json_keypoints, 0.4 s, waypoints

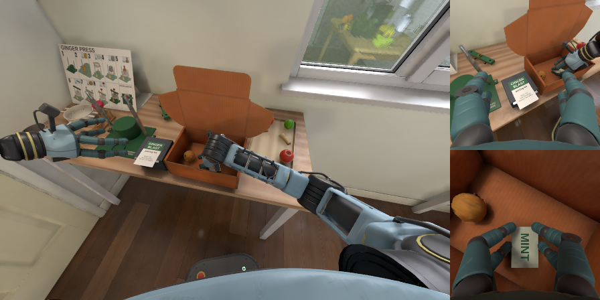R 500 -14 31, 46 6 -89, 12 -99 0, 22, tips 19 -21 129, 19 18 129, -19 29 131, -19 -29 131. L 485 270 236, 58 -64 -50, -74 -67 0, 112, tips 19 66 131, 19 -66 131, -19 -66 131, -19 66 131. Base. Camera 127 -9 566, 61 -9 -78, -15 -99 0
{"right": {"points": [445.7, -20.6, 137.8, 497.8, 7.2, 31.2, 503.1, -35.0, 31.2], "thumb": [18.5, -21.1, 129.4], "index": [18.6, 17.5, 129.0], "middle": [-18.6, 28.5, 130.9], "ring": [-18.6, -29.3, 130.8]}, "left": {"points": [415.0, 347.3, 296.2, 435.8, 226.2, 235.9, 533.5, 314.5, 236.1], "thumb": [18.6, 66.1, 131.0], "index": [18.6, -66.1, 131.0], "middle": [-18.6, -66.0, 131.1], "ring": [-18.6, 66.1, 131.0]}, "base": [0.0, 0.0, 0.000]}

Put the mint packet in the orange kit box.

{"right": {"points": [445.6, -21.2, 139.8, 496.7, 13.5, 33.1, 503.7, -42.5, 33.2], "thumb": [18.5, -31.1, 131.4], "index": [18.6, 28.5, 131.0], "middle": [-18.6, 29.5, 130.9], "ring": [-18.6, -28.3, 130.8]}, "left": {"points": [414.9, 347.1, 296.4, 435.7, 226.1, 235.9, 533.4, 314.4, 236.2], "index": [18.6, -66.2, 131.0], "middle": [-18.6, -66.2, 131.0], "ring": [-18.6, 66.2, 131.0]}}
